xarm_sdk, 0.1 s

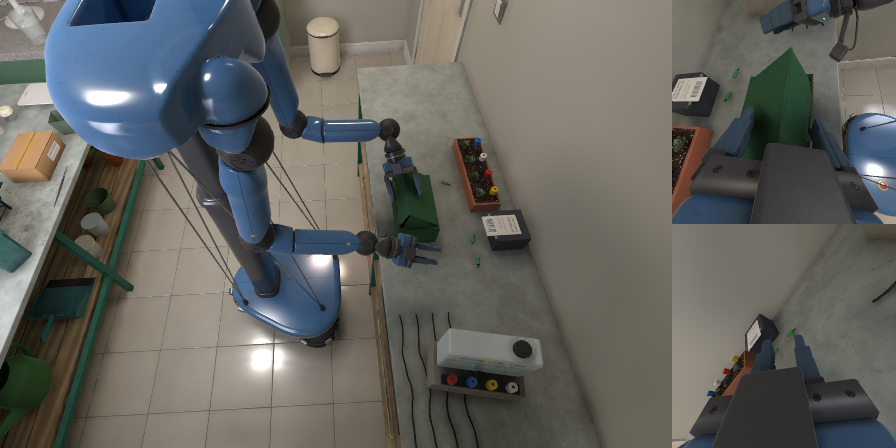R 541 -239 124, 95 -12 -28, -27 -74 -61, 30. L 487 -11 138, 23 -73 -64, -93 3 -37, 81. Base. Camera 249 -732 1161, -1 52 -85, 100 -5 -4
right.set_servo_cartesian([540.7, -238.8, 124.2, -114.3, -47.7, -78.5])
right.set_gripper_position(275)
left.set_servo_cartesian([487.4, -11.3, 137.5, -150.1, -42.1, -112.9])
left.set_gripper_position(734)
base.move(0.0, 0.0, 0.0)

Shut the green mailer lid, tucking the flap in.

right.set_servo_cartesian([588.1, -248.7, 122.0, -112.1, -39.1, -81.5])
left.set_servo_cartesian([482.9, -11.3, 138.6, -161.1, -44.4, -105.4])
left.set_gripper_position(756)
base.move(-0.1, 0.1, 0.0)
